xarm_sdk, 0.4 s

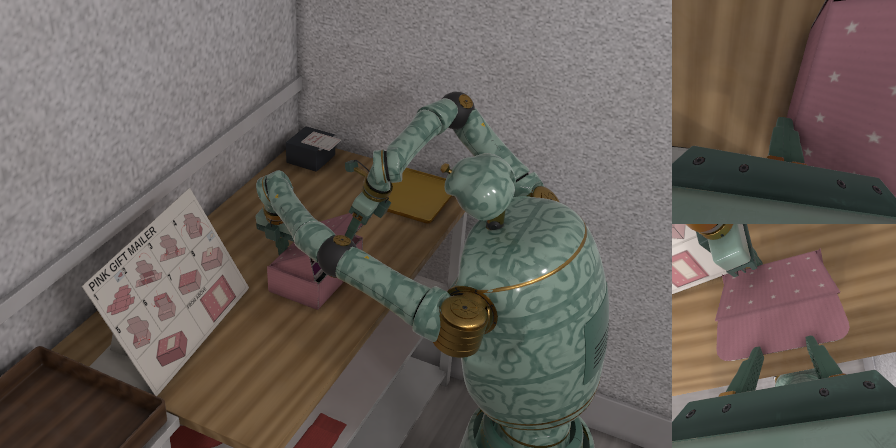R 501 -5 996, 36 -1 -93, -1 -100 1, 60. L 696 24 870, 1 -15 -99, -100 0 -1, 0. Base. Camera -323 1626 2276, 39 -72 -57, -88 -48 1
right.set_servo_cartesian([501.1, -5.0, 995.7, 179.7, -21.2, -0.6])
right.set_gripper_position(462)
left.set_servo_cartesian([696.4, 24.5, 870.4, -179.5, -8.4, -90.1])
left.set_gripper_position(0)
base.move(0.0, 0.0, 0.0)

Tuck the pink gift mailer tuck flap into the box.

right.set_servo_cartesian([503.0, -5.5, 946.5, 179.6, -34.1, -0.6])
right.set_gripper_position(463)
left.set_servo_cartesian([696.1, 23.9, 869.0, -179.7, -8.4, -90.1])
left.set_gripper_position(1)
base.move(0.2, 0.0, 0.0)
